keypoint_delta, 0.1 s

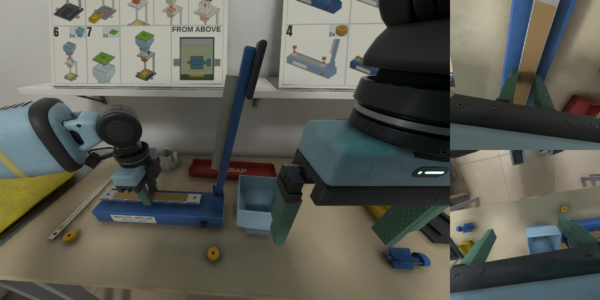R 120 165 90, 0 100 0, -100 0 0, 110. L -204 327 277, 0 100 1, 5 -1 100, 27. Base. Camera 1153, 0 54 84, 100 0 0

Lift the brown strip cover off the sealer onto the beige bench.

R500500500 L500485499499500474501499528 B500500500
